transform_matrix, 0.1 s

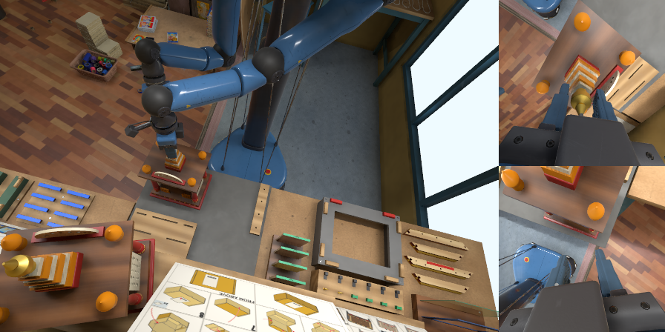R 380 -342 1055, 37 21 -91, 50 -87 0, 41. L 524 -253 1108, 0 0 -100, 92 38 0, 38. Base. Camera 889 -8 1822, -47 1 -89, -22 97 13
right matrix: 0.784 0.500 0.368 0.380 0.454 -0.866 0.210 -0.342 0.424 0.002 -0.906 1.055; gripper: 0.041
left matrix: -0.385 0.923 0.001 0.524 0.923 0.385 -0.004 -0.253 -0.003 -0.001 -1.000 1.108; gripper: 0.038
base: 0.000 0.000 0.000

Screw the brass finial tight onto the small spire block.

left matrix: -0.379 0.925 0.000 0.523 0.925 0.379 -0.003 -0.253 -0.003 -0.001 -1.000 1.108; gripper: 0.000
